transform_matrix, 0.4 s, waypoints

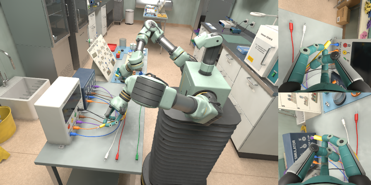R 507 -222 1009, 48 -47 -74, -54 51 -67, 12, tips 0 28 102, 10 -6 144, -2 2 141. L 509 224 1005, 52 44 -73, 56 47 68, 16, tips 0 -29 103, 9 -5 145, -9 -3 145. Base. Camera 357 798 1614, 0 -82 -58, -100 -6 7
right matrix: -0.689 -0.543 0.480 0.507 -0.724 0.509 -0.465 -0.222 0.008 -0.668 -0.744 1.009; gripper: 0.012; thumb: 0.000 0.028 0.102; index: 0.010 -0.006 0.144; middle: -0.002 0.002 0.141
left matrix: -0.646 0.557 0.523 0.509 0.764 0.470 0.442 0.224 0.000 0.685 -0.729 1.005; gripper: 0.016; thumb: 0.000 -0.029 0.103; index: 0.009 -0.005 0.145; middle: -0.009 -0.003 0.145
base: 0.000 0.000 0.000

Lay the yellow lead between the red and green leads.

right matrix: -0.954 -0.224 0.201 0.430 -0.301 0.697 -0.651 -0.255 0.006 -0.682 -0.732 0.961; gripper: 0.021; thumb: 0.000 0.029 0.102; index: -0.009 -0.004 0.134; middle: 0.016 -0.006 0.126
left matrix: -0.945 0.241 0.221 0.434 0.327 0.686 0.650 0.256 0.006 0.686 -0.727 0.961; gripper: 0.000; index: -0.003 -0.002 0.139; middle: 0.004 -0.002 0.139
